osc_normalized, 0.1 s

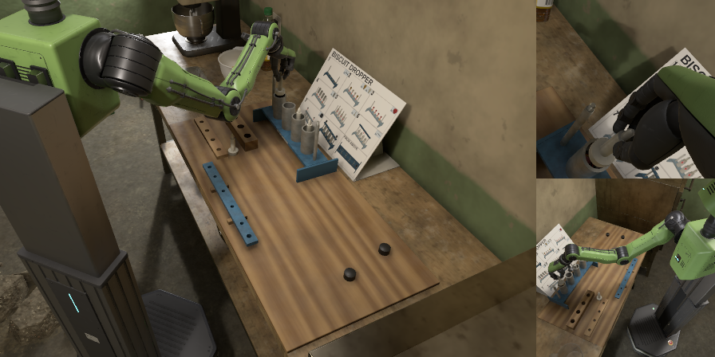R 696 -262 232, 1 1 -100, 96 -30 0, 8, tips 14 35 124, 23 58 125, 6 57 125, -10 43 56. Base. Camera -584 -730 969, 69 28 -66, 37 -93 0

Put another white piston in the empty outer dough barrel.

[0.002, 0.003, -0.010, -0.002, -0.006, -0.001, 1.00, 0.000, 0.000, 0.000, 0.000, 0.000, 0.000, 0.000, 0.000, 0.000, 0.000, 0.000, 0.000, 0.000, 0.000, 0.000]
